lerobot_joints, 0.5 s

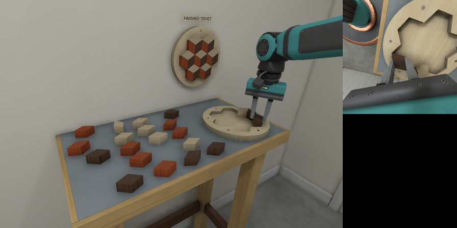R joints 2 -21 125 0 75 44, 438 -14 47, 0 0 -100, 72 70 0, 29. Camera -51 461 342, 85 -28 -44, -30 -95 2
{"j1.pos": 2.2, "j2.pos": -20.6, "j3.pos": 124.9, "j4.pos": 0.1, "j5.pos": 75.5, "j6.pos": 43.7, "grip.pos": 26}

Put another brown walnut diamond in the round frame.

{"j1.pos": 2.3, "j2.pos": -20.5, "j3.pos": 125.8, "j4.pos": 0.1, "j5.pos": 74.7, "j6.pos": 43.5, "grip.pos": 38}
